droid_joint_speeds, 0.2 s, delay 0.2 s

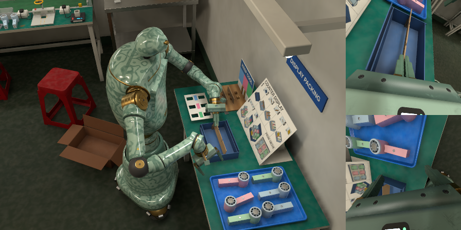R joints 38 67 -43 123 77 -86 -56, 459 -315 123, 42 7 -91, -69 -63 -37, 110. L joints 35 32 -50 104 -130 62 -38, 448 23 69, 18 -75 -64, -92 -36 17, 2. Torso joints 331. Base. Camera 497 -1319 1489, -16 69 -71, 98 20 -2

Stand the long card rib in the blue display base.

[0.00, 0.00, 0.00, 0.00, 0.00, 0.00, 0.00, 0.00, -0.10, 0.03, -0.03, 0.15, -0.33, -0.13, 0.09, 1.00, 0.000, 0.000, 0.000, 0.00]
